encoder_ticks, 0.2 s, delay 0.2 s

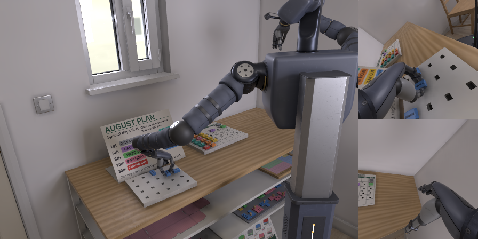R joints 108 18 -72 77 -110 97 -126, 614 -54 576, 0 0 -100, 100 0 0, 96, tips 15 -12 123, 21 106 124, 4 106 125, -13 107 122, -28 104 102. L joints -43 47 38 70 106 -80 -111, 178 577 44, 3 -6 -100, -57 82 -7, 17, tips 15 -31 124, 24 -62 125, 6 -63 125, -10 -40 61, -21 -39 55. Torso joints 824. Base. Camera -994 406 745, 94 7 -34, 6 -100 -6
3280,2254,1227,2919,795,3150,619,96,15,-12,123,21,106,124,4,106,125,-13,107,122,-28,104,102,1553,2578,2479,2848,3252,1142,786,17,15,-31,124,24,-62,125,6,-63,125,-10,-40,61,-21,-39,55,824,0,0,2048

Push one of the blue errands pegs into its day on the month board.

3280,2255,1227,2919,795,3150,618,96,15,-12,123,21,106,124,4,106,125,-13,107,122,-28,104,102,1509,2571,2532,2929,3256,1149,859,2,16,-42,121,23,-56,124,5,-58,123,-10,-40,58,-21,-40,52,824,0,0,2048
